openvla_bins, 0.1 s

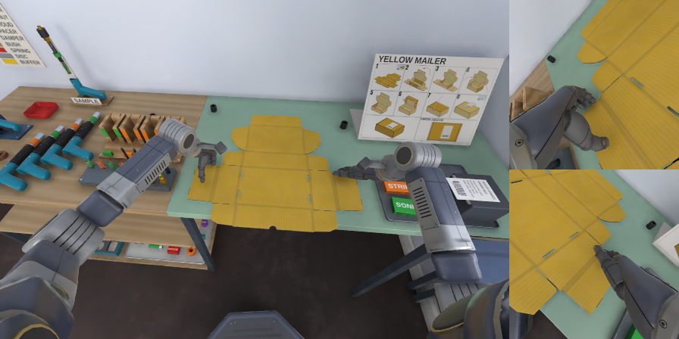R 301 80 720, -13 83 54, -19 -56 81, 28, tips 55 104 74, 26 141 101, 4 154 101, -17 145 97, -39 120 88. L -160 2 785, -4 75 66, -21 64 -74, 75, tips 15 -2 124, 21 -92 125, 4 -92 125, -12 -93 122, -27 -93 108. Base. Camera 1399, 0 -62 -78

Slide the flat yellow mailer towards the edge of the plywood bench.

125 136 122 128 128 128 74 128 128 128 128 128 128 128 128 128 128 128 128 128 128 128 125 136 121 128 128 128 197 128 128 128 128 128 128 128 128 128 128 128 128 128 128 128 128 128 128
